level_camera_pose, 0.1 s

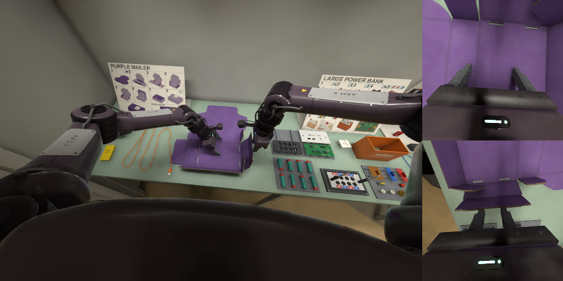R 201 568 319, 1 100 1, 9 -1 100, 34. L 44 677 378, 54 84 -5, -9 0 -100, 89. Base. Head 6 58. Camera 695, 0 85 52, 100 0 0
R550642330501600501509499600034 L511669345554584495491500400089 B500500500 E500500

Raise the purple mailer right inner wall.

R540642331500600500509499600034 L511673343552585495491500400090
